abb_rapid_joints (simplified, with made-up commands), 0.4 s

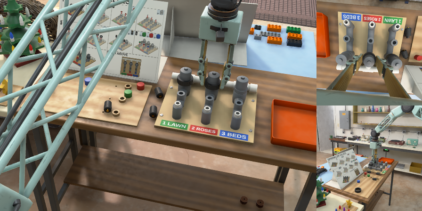R joints 41 58 75 0 48 168, 747 -621 892, -1 0 -100, 48 88 0, 53. Torso joints 177. Base. Camera -273 -190 1662, 75 -18 -63, -21 -98 3
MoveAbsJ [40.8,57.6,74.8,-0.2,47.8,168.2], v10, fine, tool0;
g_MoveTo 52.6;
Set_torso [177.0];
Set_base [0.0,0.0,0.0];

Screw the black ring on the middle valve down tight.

g_MoveTo 67.9;
Set_base [0.1,0.2,0.0];
